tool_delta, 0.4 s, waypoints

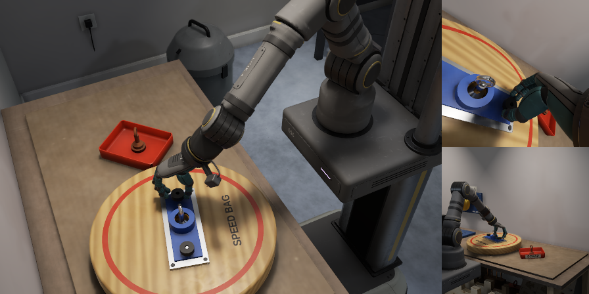R -116 794 667, 1 100 0, -99 1 14, 29, tips 12 15 105, 17 57 105, 3 57 105. Base. Camera 1752, -2 70 71, 100 2 0

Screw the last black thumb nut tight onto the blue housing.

R516522500499500495514t500495499i500509500m500509500 B500500500
